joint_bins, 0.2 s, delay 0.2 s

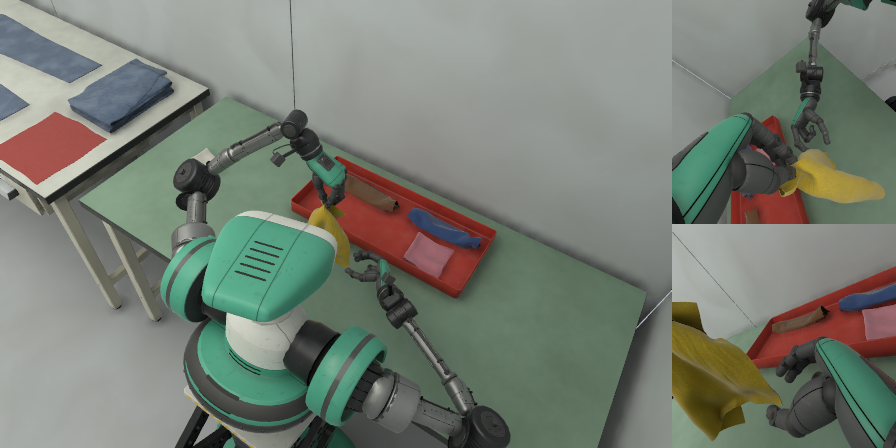R joints 46 66 -58 136 35 -16 106, 416 3 128, -8 95 -32, 100 9 1, 36, tips 15 21 124, 23 72 125, 6 72 125, -10 40 66, -21 39 60. L joints 102 49 -53 106 117 -91 -19, 421 100 318, 0 0 -100, -8 100 0, 0, tips 15 -41 125, 23 -52 126, 7 -52 125, -10 -43 56, -22 -42 51. Torso joints 185. Base. Camera -324 -413 1274, 55 36 -76, 57 -82 3

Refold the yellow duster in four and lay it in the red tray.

123 117 129 126 120 121 128 95 128 128 128 128 128 128 128 128 128 128 128 128 128 128 128 128 128 128 128 128 128 128 0 128 128 128 128 128 128 128 128 128 128 128 128 128 128 128 128 128 128 128
